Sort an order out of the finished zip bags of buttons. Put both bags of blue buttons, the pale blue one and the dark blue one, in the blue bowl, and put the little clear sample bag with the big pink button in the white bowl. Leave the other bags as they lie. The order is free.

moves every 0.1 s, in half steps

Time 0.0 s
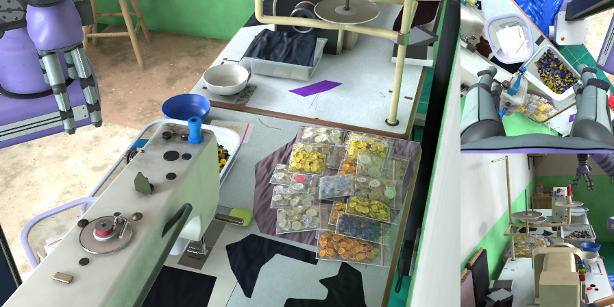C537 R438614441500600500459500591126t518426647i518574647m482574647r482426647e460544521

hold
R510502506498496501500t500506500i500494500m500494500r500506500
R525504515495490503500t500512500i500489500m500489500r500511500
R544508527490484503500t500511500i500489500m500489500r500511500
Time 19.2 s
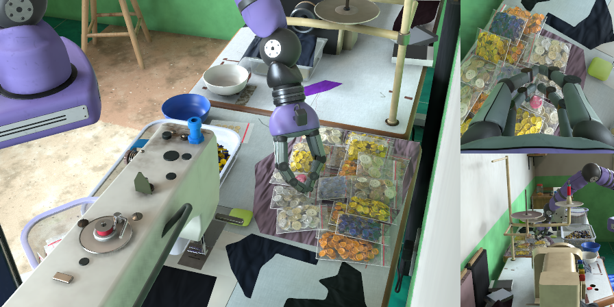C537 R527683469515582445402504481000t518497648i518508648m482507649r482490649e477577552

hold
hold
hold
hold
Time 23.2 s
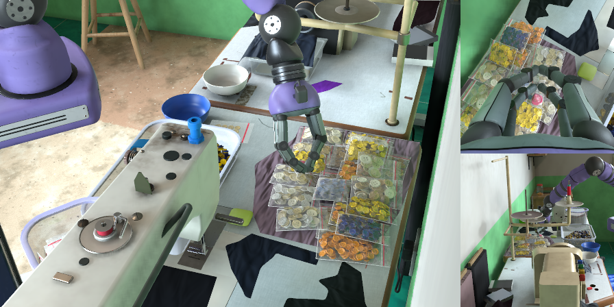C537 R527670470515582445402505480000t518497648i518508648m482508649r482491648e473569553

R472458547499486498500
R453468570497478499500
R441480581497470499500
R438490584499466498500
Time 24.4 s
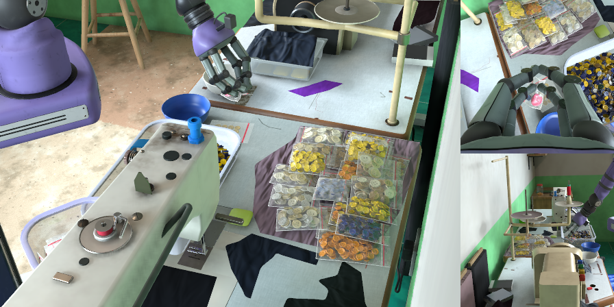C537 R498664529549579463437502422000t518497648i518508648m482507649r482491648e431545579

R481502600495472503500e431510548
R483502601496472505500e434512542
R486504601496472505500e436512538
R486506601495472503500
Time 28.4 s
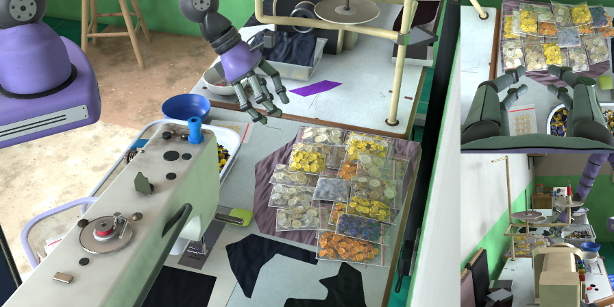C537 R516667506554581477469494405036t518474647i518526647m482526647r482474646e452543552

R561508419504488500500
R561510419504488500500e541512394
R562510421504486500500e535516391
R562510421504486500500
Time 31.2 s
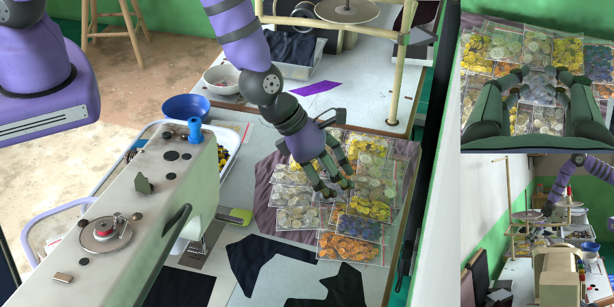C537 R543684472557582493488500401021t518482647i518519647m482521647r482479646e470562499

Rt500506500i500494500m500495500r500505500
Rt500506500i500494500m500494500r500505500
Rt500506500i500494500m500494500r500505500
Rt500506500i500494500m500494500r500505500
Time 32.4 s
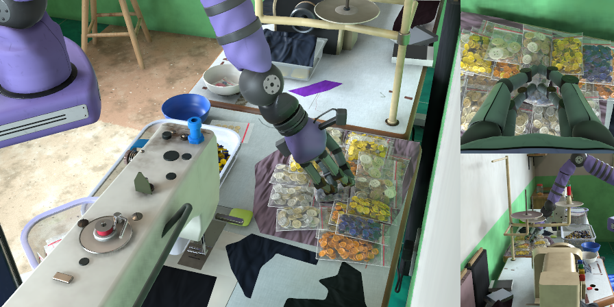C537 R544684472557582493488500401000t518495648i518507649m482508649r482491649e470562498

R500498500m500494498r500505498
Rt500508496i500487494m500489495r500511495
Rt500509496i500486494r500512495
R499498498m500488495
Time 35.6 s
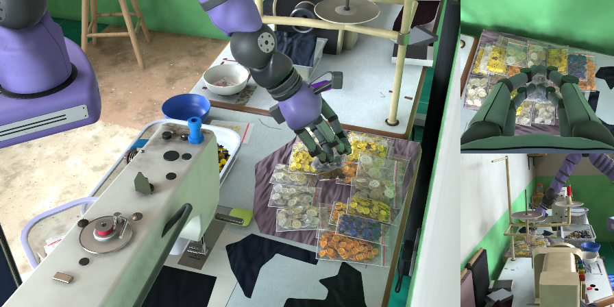C537 R541666472557582493488500401000t518496648i518507649m482506648r482490649e457548493

hold
hold
hold
hold
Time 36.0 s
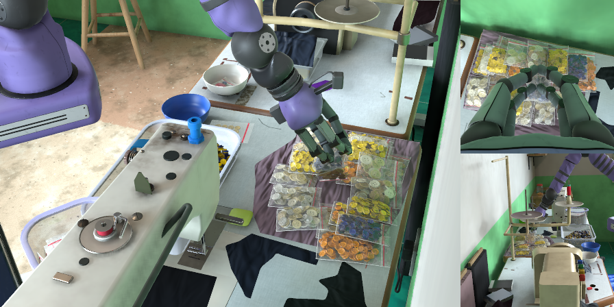C537 R541666472557582493488500401000t518496648i518507649m482506648r482490648e457548493

hold
hold
hold
R499500498
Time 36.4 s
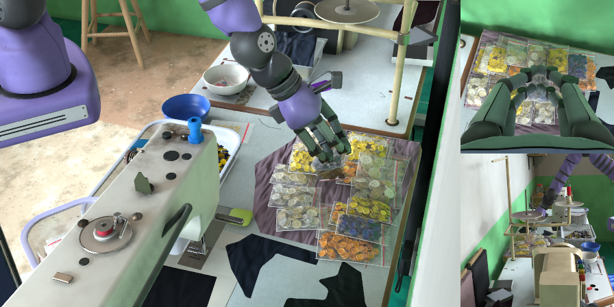C537 R541666472557582493488500401000t518496648i518507649m482506648r482490648e457548493

hold
hold
hold
hold
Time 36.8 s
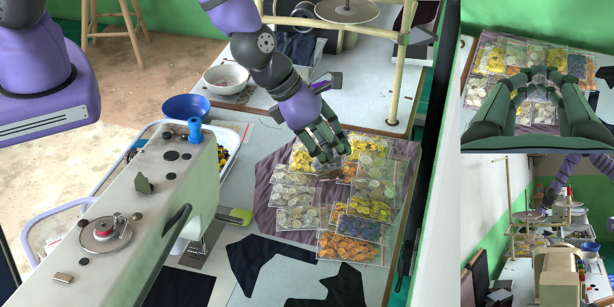C537 R541666472557582493488500401000t518496648i518507649m482506648r482490648e457549493

hold
hold
hold
hold
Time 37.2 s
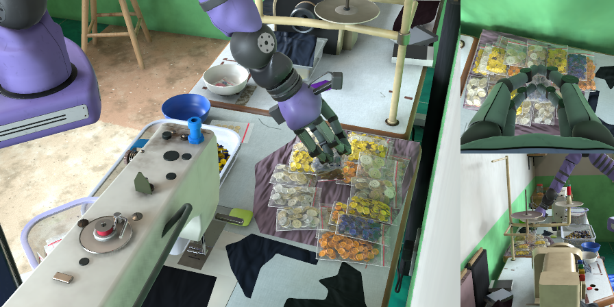C537 R541666472557582493488500401000t518496648i518507649m482506648r482490648e458549493

hold
hold
hold
hold
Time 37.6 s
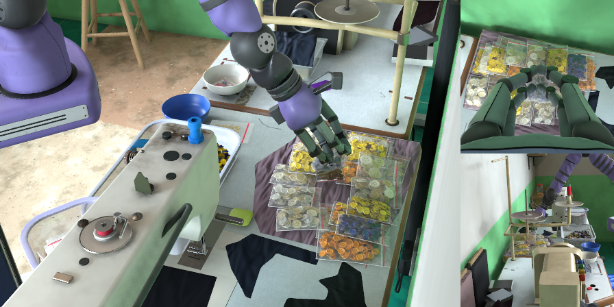C537 R541666472557582493488500401000t518496648i518507649m482506648r482490648e457549493

hold
hold
hold
hold
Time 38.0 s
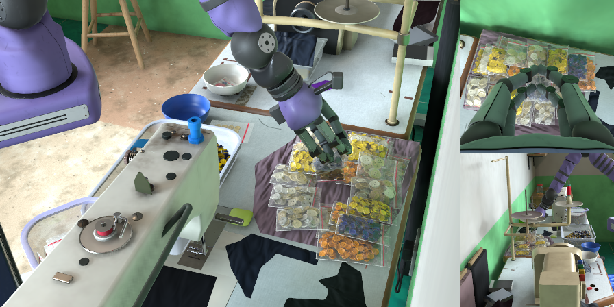C537 R541666472557582493488500401000t518496648i518507649m482506648r482490648e458549493

R498498501
hold
R501500502
R502500503
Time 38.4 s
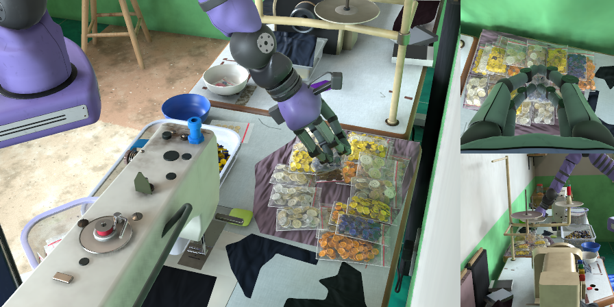C537 R541666472557582493488500401000t518496648i518507649m482506648r482490648e457548493

hold
hold
hold
hold
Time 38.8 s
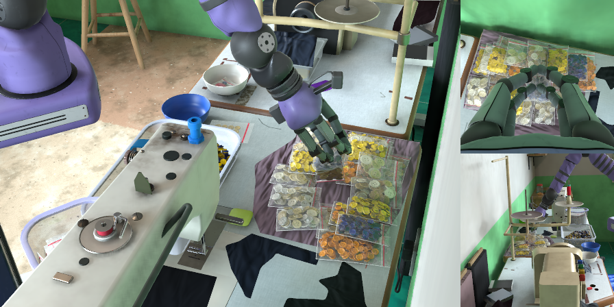C537 R541666472557582493488500401000t518496648i518507649m482506648r482489649e457549493

hold
hold
hold
hold
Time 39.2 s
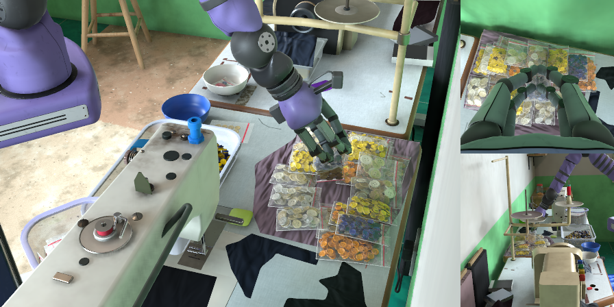C537 R541666472557582493488500401000t518496648i518507649m482506648r482489649e457549493

hold
hold
hold
hold
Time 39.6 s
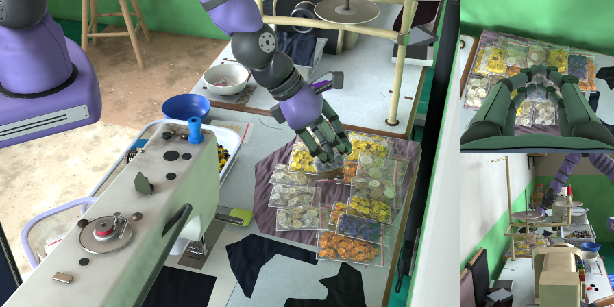C537 R541666472557582493488500401000t518496648i518507649m482506648r482490649e458549493

hold
hold
R498500497
hold
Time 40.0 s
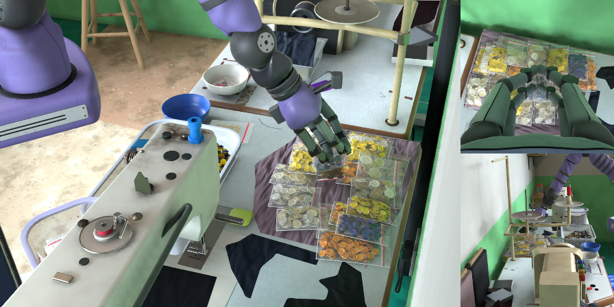C537 R541666472557582493488500401000t518496648i518507649m482506648r482490648e457548493

hold
R502508496
R505518497
R507528496
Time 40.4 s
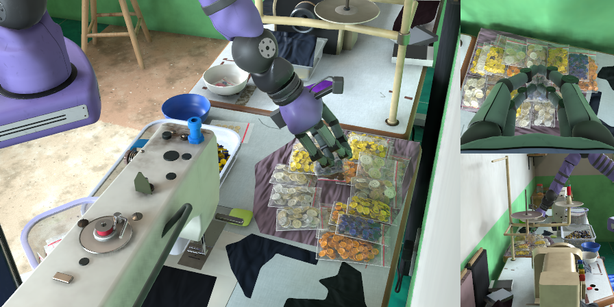C537 R541669472557582493488500401000t518496648i518507649m482506648r482491648e459550494

R507534496
R507536496
R504536495
R502534492
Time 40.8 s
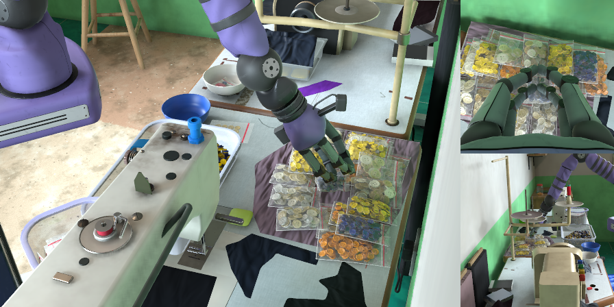C537 R543676471557582493488500401000t518496648i518507649m482507648r482492648e465556495

R501532490
R502526496
R502516499t500508496i500487494m500489495r500510496
R500508500t500501498i500495497m500496497r500503498
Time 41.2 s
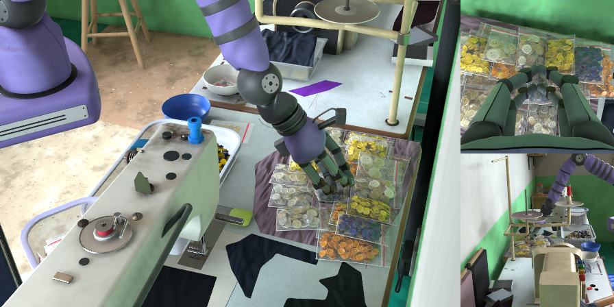C537 R543682469557582493488500401000t518495648i518507649m482506648r482492648e468561495

Rt500488499i500509498m500510498r500491499
Rt500481499i500518498m500519499r500483499
Rt500482499i500519499m500520500r500482500
Rm500512500
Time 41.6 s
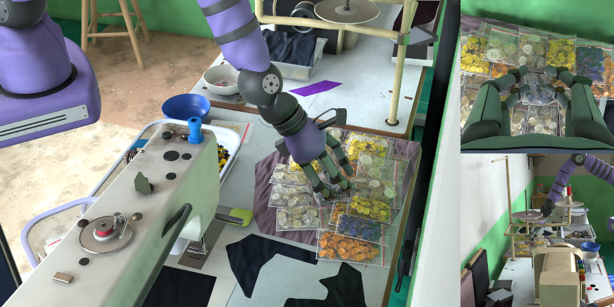C537 R543682469557582493488500401030t518476647i518523647m482523647r482477647e468561496

Rt500496500r500495500
hold
R496498498
hold
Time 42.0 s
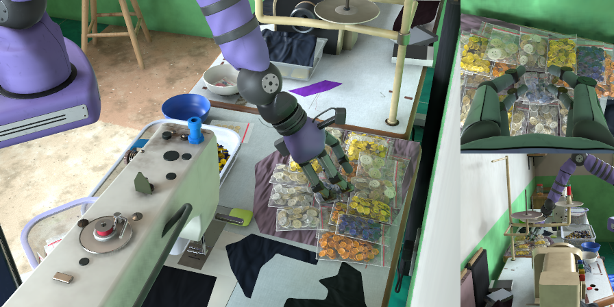C537 R543682470557582493488500401036t518474647i518526647m482526647r482474647e468561496

R501500497
R501500497
hold
hold
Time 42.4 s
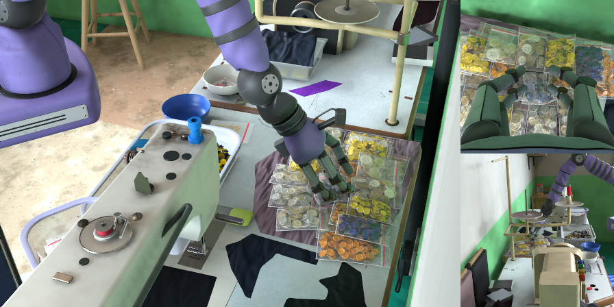C537 R543682469557582493488500401036t518474647i518526647m482526647r482474647e468561496

hold
R500498500
hold
hold
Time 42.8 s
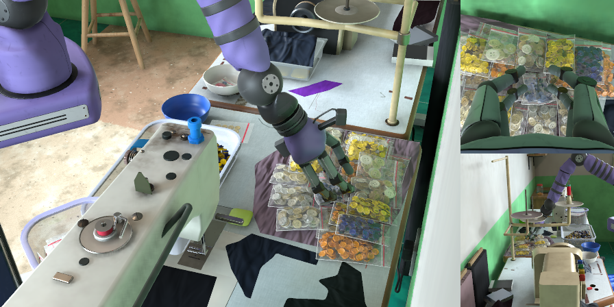C537 R543682469557582493488500401036t518474647i518526647m482526647r482474647e468561495

R497498499
R500500504
R503500505
hold
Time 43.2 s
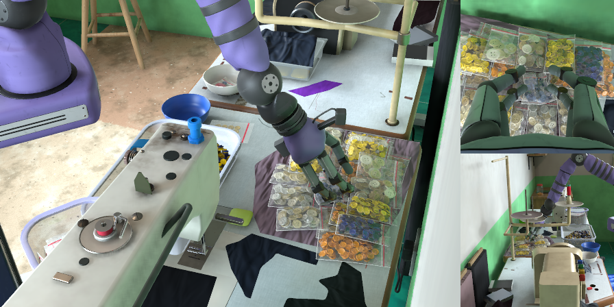C537 R543682469557582493488500401036t518474647i518526647m482526647r482474647e468561495

hold
hold
hold
hold
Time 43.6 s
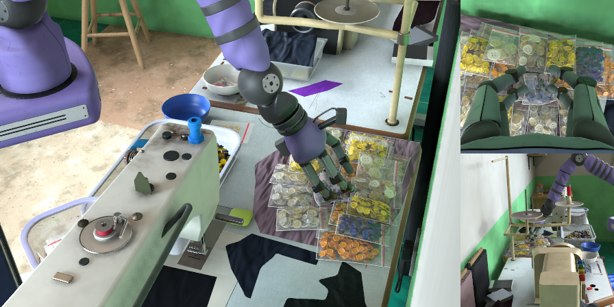C537 R543682469557582493488500401036t518474647i518526647m482526647r482474647e468561495

R497498499
R499498498
hold
hold
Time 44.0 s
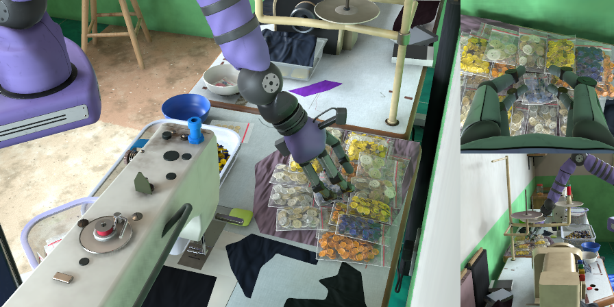C537 R543682469557582493488500401036t518474647i518526647m482526647r482474647e468561495

hold
hold
hold
hold
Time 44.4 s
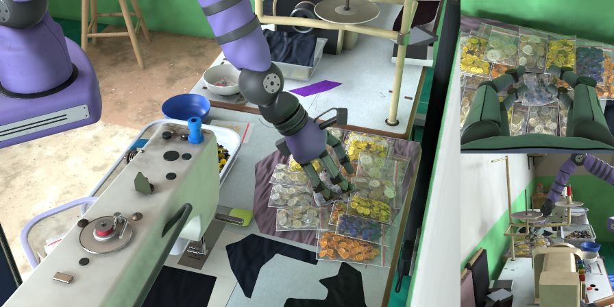C537 R543682470557582493488500401036t518474647i518526647m482526647r482474647e468561495

R496498500
R499500498
hold
hold
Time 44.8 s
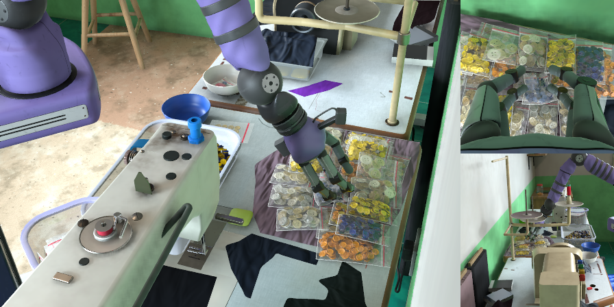C537 R543682469557582493488500401036t518474647i518526647m482526647r482474647e468561496

R499498498
hold
hold
hold
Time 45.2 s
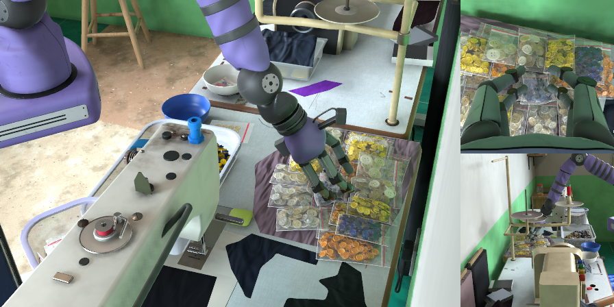C537 R543682469557582493488500401036t518474647i518526647m482526647r482474647e468561495

hold
hold
R499500503
R497500499
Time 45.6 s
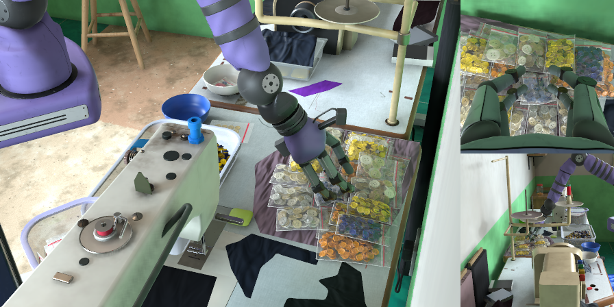C537 R543682469557582493488500401036t518474647i518526647m482526647r482474647e468561495

R498500501
hold
hold
hold
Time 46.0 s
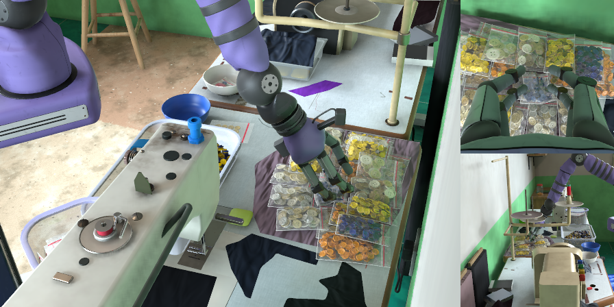C537 R543682469557582493488500401036t518474647i518526647m482526647r482474647e468561495

R501498502
hold
hold
hold
